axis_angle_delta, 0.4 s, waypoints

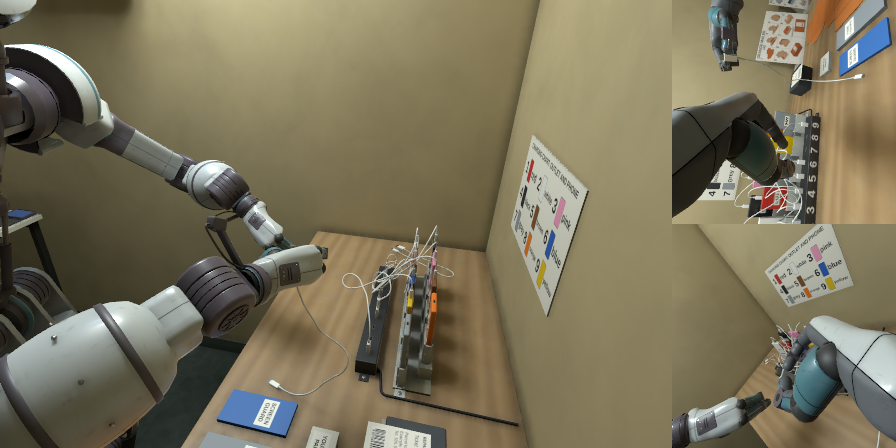R 599 -138 330, -5 92 -40, 100 6 1, 2, tips 24 42 133, 27 73 135, 9 56 79. L 600 52 201, 64 9 -76, -33 93 -17, 10, tips 21 -36 153, 24 -80 155, 9 -54 93. Base. Camera 610 -799 718, 10 89 -44, 99 -10 2

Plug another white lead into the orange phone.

right position: 1.0 -0.3 12.5; rotation: 0.88 -0.01 -0.48 26.4; gripper: 0.0; thumb: 0.1 0.7 -0.3; index: 0.1 -0.7 -0.3; middle: 0.0 0.0 0.0
left position: -0.1 -0.1 -0.1; rotation: 0.14 -0.07 -0.99 0.5; gripper: 1.1; thumb: 0.0 0.1 0.0; index: 0.0 0.0 0.0; middle: 0.0 0.0 -0.1
base: 0.0 0.0 0.0
